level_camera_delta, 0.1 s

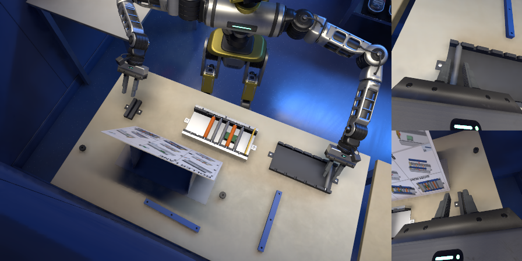R -267 978 592, -27 70 -66, -93 0 38, 30. L 561 1104 276, -29 70 -65, -91 0 41, 29. Base. Camera 1979, 1 92 40, 100 -1 0

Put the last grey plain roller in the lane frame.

R500500500 L500500500500500500471 B500500500
